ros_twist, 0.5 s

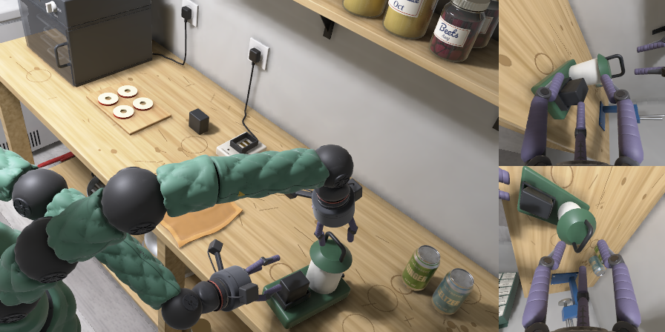R 600 -517 238, 32 -7 -94, 63 76 16, 56. L 483 -454 130, 96 -11 -27, 28 3 96, 65. Camera -87 -807 1042, 58 47 -67, 70 -70 12

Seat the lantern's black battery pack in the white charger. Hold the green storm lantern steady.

right_twist: {linear: {x: 0.009, y: -0.001, z: -0.002}, angular: {x: 0.01, y: -0.01, z: -0.05}}
right_gripper: {position: 0.056}
left_twist: {linear: {x: -0.009, y: -0.037, z: -0.009}, angular: {x: 0.06, y: -0.07, z: -0.13}}
left_gripper: {position: 0.065}
